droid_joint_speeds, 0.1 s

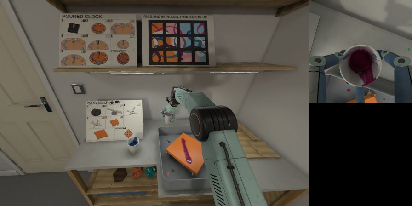R joints 14 35 57 10 58 98, 673 -141 134, 35 2 -94, -40 -90 -17, 60, tips 0 -37 146, 33 20 146, -33 18 146. Torso joints 154. Base. Camera 68 181 613, 84 -28 -47, -32 -95 0

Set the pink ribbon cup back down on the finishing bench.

[-0.07, 0.24, 0.00, -0.08, -0.45, 0.25, 0.69, 0.000, 0.000, 0.000, 0.000, 0.000, 0.000, 0.000, 0.000, 0.000, 0.000, 0.000, 0.000, 0.00]
